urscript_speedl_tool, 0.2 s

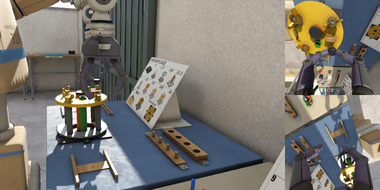R -99 145 575, 0 100 0, -99 0 10, 51, tips 0 -34 146, 0 33 147. L -169 154 856, 10 98 -18, 88 0 48, 17, tips 0 16 144, 0 -17 145. Base. Camera 367, 1 24 97, 100 -3 0

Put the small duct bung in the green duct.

speedl(in_tool([0.000, 0.000, 0.000, 0.00, 0.00, 0.00]), a=5) # right
rq_move(150) # right
set_thumb([0.000, 0.000, 0.000]) # right
set_index([0.000, 0.000, 0.000]) # right
speedl(in_tool([-0.022, -0.174, 0.065, 0.04, 0.00, 0.33]), a=5) # left
rq_move(251) # left
set_thumb([0.000, 0.000, 0.000]) # left
set_index([0.000, 0.000, 0.000]) # left
set_base([0.000, 0.000, 0.00])
